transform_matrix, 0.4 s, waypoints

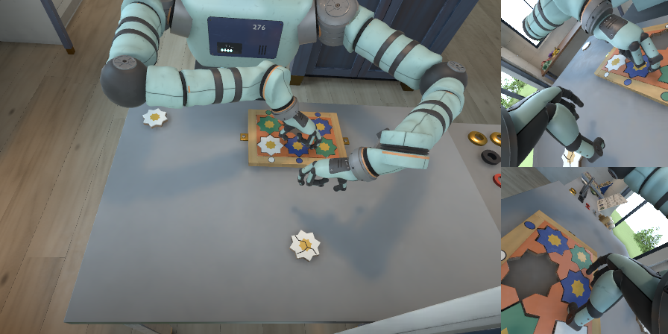R 362 151 887, 0 0 -100, 37 93 0, 39, tips 13 4 96, 12 75 97, 6 36 60. L 517 171 934, 0 0 -100, 17 99 0, 43, tips 13 -1 99, 13 -77 100, 5 -37 62. Base. Camera 843 -25 1482, -56 7 -83, 1 100 7
right matrix: -0.928 0.372 0.003 0.362 0.372 0.928 0.001 0.151 -0.003 0.002 -1.000 0.887; gripper: 0.039; thumb: 0.013 0.004 0.096; index: 0.012 0.075 0.097; middle: 0.006 0.036 0.060
left matrix: -0.985 0.171 -0.001 0.517 0.171 0.985 -0.001 0.171 0.000 -0.001 -1.000 0.934; gripper: 0.043; thumb: 0.013 -0.001 0.099; index: 0.013 -0.077 0.100; middle: 0.005 -0.037 0.062
base: 0.000 0.000 0.000

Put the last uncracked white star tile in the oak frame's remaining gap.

right matrix: -0.969 0.249 0.004 0.353 0.249 0.969 0.003 0.115 -0.003 0.004 -1.000 0.911; gripper: 0.043; thumb: 0.013 0.002 0.099; index: 0.012 0.076 0.100; middle: 0.006 0.036 0.061
left matrix: -0.985 0.171 0.000 0.517 0.171 0.985 0.000 0.171 0.000 0.000 -1.000 0.979; thumb: 0.013 -0.002 0.100
